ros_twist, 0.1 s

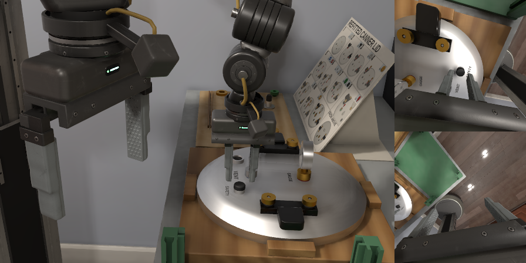R 502 -329 335, 0 0 -100, 0 -100 0, 110. L 464 90 112, 1 1 -100, -89 -46 -1, 31. Base. Camera 777 -625 567, -45 78 -43, 86 50 2

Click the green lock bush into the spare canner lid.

right_twist: {linear: {x: 0.000, y: 0.000, z: 0.000}, angular: {x: 0.00, y: 0.00, z: 0.00}}
right_gripper: {position: 0.110}
left_twist: {linear: {x: -0.038, y: 0.131, z: 0.060}, angular: {x: 0.00, y: 0.00, z: 0.00}}
left_gripper: {position: 0.040}
cmd_vel: {linear: {x: 0.000, y: 0.000}, angular: {z: 0.00}}
